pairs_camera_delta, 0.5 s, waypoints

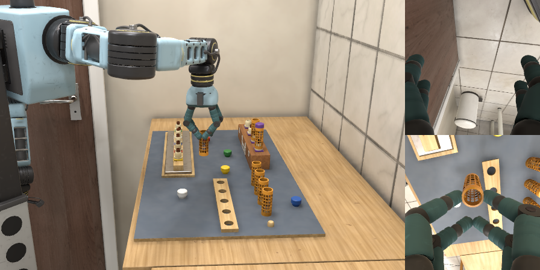R 1 -4 1177, 1 94 33, 99 3 -12, 20, tips 19 -18 130, 19 19 130, -19 8 127, -19 -7 127. L -713 334 1664, -29 85 43, 7 47 -88, 112, tips 19 66 131, 19 -66 131, -19 -66 131, -19 66 131. Base. Camera 1463, 0 -94 -34

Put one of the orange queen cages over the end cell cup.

R: position x=-71 y=-26 z=+95 rotation rx=+0.5 ry=-0.3 rz=+0.5 grip=-15 thumb thumb_x=+0 thumb_y=+7 thumb_z=-2 index index_x=+0 index_y=-12 index_z=-4 middle middle_x=+0 middle_y=-1 middle_z=-1 ring ring_x=+0 ring_y=+1 ring_z=-1 | L: position x=+0 y=+0 z=+0 rotation rx=-0.1 ry=+0.0 rz=+0.0 | base forward=+0 left=+0 turn_left=+0.0
